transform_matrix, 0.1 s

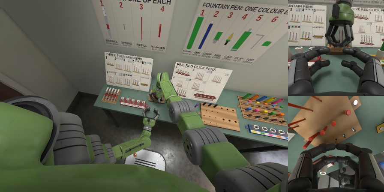R 561 19 26, -14 10 -99, -57 -82 0, 0, tips 18 -7 131, 18 7 131, -18 6 130, -18 -6 130. L 470 30 39, 100 -3 0, -3 -100 0, 27, tips 18 22 131, 18 -21 131, -18 -22 131, -18 22 131. Base. Camera 100 15 840, 51 11 -86, 22 -98 0
right matrix: 0.809 -0.571 -0.137 0.561 -0.563 -0.821 0.098 0.019 -0.168 -0.002 -0.986 0.026; gripper: 0.000; thumb: 0.018 -0.007 0.131; index: 0.018 0.007 0.131; middle: -0.018 0.006 0.130; ring: -0.018 -0.006 0.130
left matrix: 0.003 -0.031 1.000 0.470 0.004 -1.000 -0.031 0.030 1.000 0.004 -0.003 0.039; gripper: 0.027; thumb: 0.018 0.022 0.131; index: 0.018 -0.021 0.131; middle: -0.018 -0.022 0.131; ring: -0.018 0.022 0.131
base: 0.000 0.000 0.000

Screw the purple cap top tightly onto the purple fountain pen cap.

right matrix: 0.809 -0.571 -0.137 0.560 -0.563 -0.821 0.098 0.019 -0.168 -0.002 -0.986 0.026; thumb: 0.018 -0.005 0.129; index: 0.018 0.003 0.129; middle: -0.018 0.002 0.128; ring: -0.018 -0.003 0.128
